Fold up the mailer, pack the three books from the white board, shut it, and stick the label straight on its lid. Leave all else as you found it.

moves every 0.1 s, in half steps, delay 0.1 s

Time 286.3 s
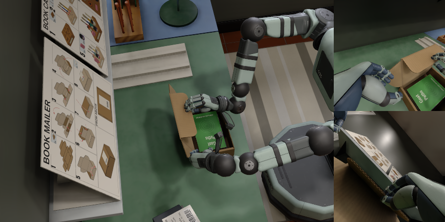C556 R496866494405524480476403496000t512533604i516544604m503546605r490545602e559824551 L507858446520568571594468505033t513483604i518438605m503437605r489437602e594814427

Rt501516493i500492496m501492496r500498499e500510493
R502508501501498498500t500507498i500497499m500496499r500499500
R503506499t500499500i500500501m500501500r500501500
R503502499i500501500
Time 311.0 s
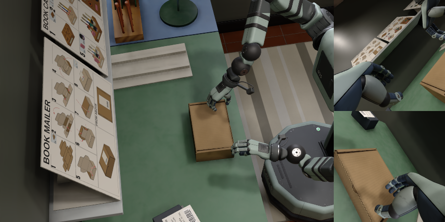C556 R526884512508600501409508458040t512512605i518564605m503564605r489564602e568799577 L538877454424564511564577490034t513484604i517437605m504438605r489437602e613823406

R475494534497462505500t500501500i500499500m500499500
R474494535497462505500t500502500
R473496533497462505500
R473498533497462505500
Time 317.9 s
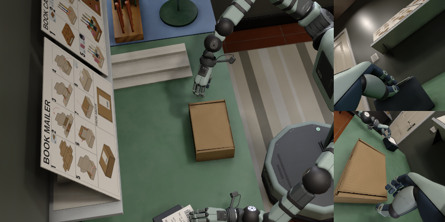C556 R513881527501600499450500413036t513515604i518564605m503563605r489564602e568806597 L496896403410543509544587522002t513470605i518457606m503452607r489451602e599860415

Lt502479491i499512495m500508496
Lt502482492r501504499
L503498502i498512495m501509496
L510488506
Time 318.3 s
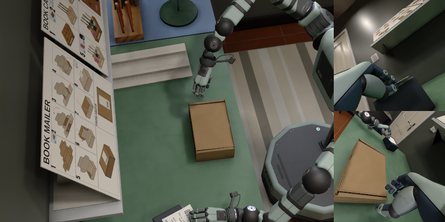C556 R513881527501600499450500413036t513515604i518564605m503563605r489564602e568806597 L496896403410543509544587522000t513466604i520458605m503453606r490452602e599859415

L517474510i498512494
L526460511m500505497
L532448513t504487494i502511495m500503498
L532444517t504490496i503509496m500502499
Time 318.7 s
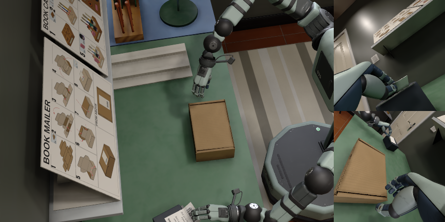C556 R512881527501600500450500413036t513515604i518564605m503563605r489564602e568806597 L498891404411544509545587522000t511465603i514458605m504456604r490455601e600852412

L532442520
L540438522e543434472
Re496504502 L542440523i499508497
L539446521t501489496i498509497
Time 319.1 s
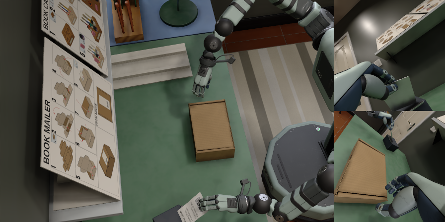C556 R513881527501600499450500413036t513515604i518564605m503563605r489564602e568806597 L506879408411544509545587523000t513466603i519458605m504456605r490455601e607839406

L526464516t501490496i498508496
L511484509i498509496
L503498502
hold
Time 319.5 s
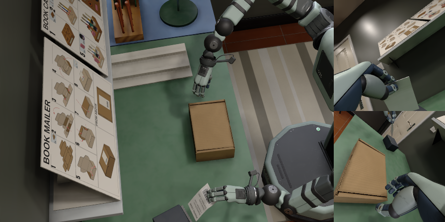C556 R513881527501600499450500413036t513515604i518564605m503563605r489564602e568807597 L511870411411544509545587522000t513466603i517458605m504456605r490455601e613831404

hold
R504502500 L504502528500504500500
R507502500 L505502557500508500500
L506502581499510502500
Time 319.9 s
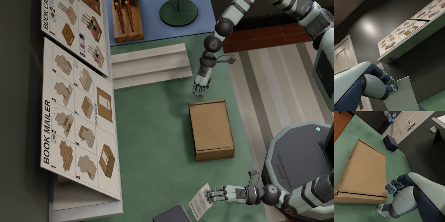C556 R513881527501600500450500413036t513515604i518564605m503563605r489564602e568807597 L511870413411544510545586522000t512466603i516458605m504456605r490455601e613831404

L509502592499512502500
L509502600500512500500
L509502600500512500500
L509502600502514501500
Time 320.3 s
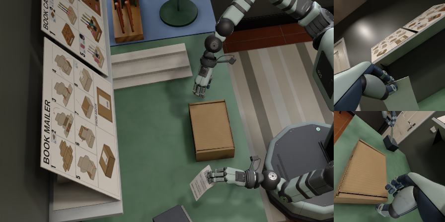C556 R513881527501600499450500413036t513515604i518564605m503563605r489564602e568807597 L513871431412544517546587518000t512466603i516458605m504456605r490455601e608831407

L510504598500514500500
L509504600500512500500e469506523
L507504599500512500500e476518516
L509502597500514500500e478520517
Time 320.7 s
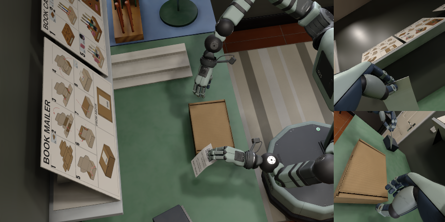C556 R513882527501600499450500413036t513515604i518564605m503563605r489564602e568807597 L515871453414544526548587514000t512465603i516458605m504456605r490455601e601832412

L510502598500514500500i500510496e477526521
L511504601500512500500e471524524
L509504600500512500500e466520536
L510502598499514502500t502490497e468522532
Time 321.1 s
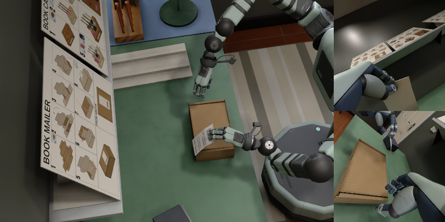C556 R513882527501600500450500413036t513515604i518564605m503563605r489564602e568807597 L517872474417544533549586509000t512466603i517458605m504456605r490455601e595838416

L510504595500514500500e470522533
Re501500498 L508504582502510501500e470514538
L509504566502508501500e472508534
L505502538
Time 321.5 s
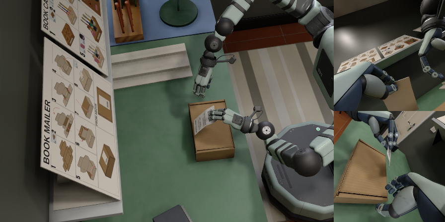C556 R513881527501600499451500413036t513515604i518564605m503563605r489564602e568806597 L518872494420544541550587505000t512466604i517458605m504456605r490455601e588844425

hold
L504502500
hold
hold
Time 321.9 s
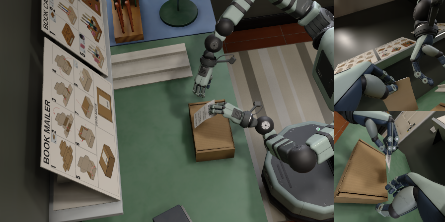C556 R513881527501600499450500413036t513515604i518564605m503563605r489564602e568807597 L519872499420543542550587504000t512466604i517458605m504456605r490455601e586845427

hold
L503502499
hold
hold
L504516500500504500500
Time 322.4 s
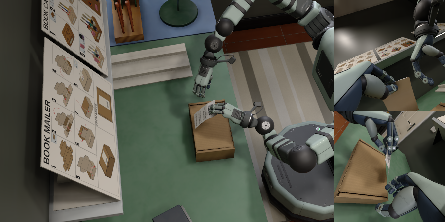C556 R513882527501600499450500413036t513515604i518564605m503563605r489564602e568807597 L519872499420543542550587504000t512466604i517458605m504456605r490455601e586845427

L503532502500508500500
L506538501500508500500
L510534504500508500500e508522491
L517530503e514534485
